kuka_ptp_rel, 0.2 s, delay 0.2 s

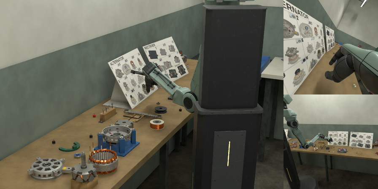R joints -35 12 98 -43 -69 63, 659 238 120, 41 6 -91, 84 -41 36, 14, tips 19 32 149, 20 80 150, 8 52 89, -13 48 80. Torso joints 725. Base. Camera -1744 479 884, 95 -8 -32, -8 -100 0

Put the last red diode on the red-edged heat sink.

PTP_REL {A1 -4.86, A2 0.64, A3 -0.34, A4 -0.75, A5 -1.08, A6 -3.48}
